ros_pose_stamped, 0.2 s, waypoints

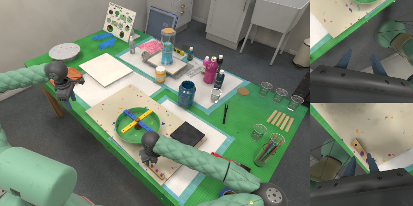R 468 -179 79, 0 0 -100, 72 -69 0, 33. L 497 280 317, 0 -1 -100, -92 -39 0, 57. Base. Camera 8 -401 1061, 64 28 -72, 40 -92 0
right_pose: {position: {x: 0.4681, y: -0.1792, z: 0.0790}, orientation: {x: -0.921, y: -0.391, z: -0.001, w: 0.002}}
right_gripper: {position: 0.0329}
left_pose: {position: {x: 0.4974, y: 0.2799, z: 0.3171}, orientation: {x: 0.834, y: -0.551, z: 0.002, w: 0.002}}
left_gripper: {position: 0.0572}
base: {forward: 0.0000, left: 0.0000, turn_left: 0.000}

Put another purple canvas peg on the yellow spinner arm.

right_pose: {position: {x: 0.4686, y: -0.1804, z: 0.0709}, orientation: {x: -0.919, y: -0.395, z: 0.000, w: 0.000}}
right_gripper: {position: 0.0289}
left_pose: {position: {x: 0.4973, y: 0.2799, z: 0.3171}, orientation: {x: 0.834, y: -0.551, z: 0.002, w: 0.001}}
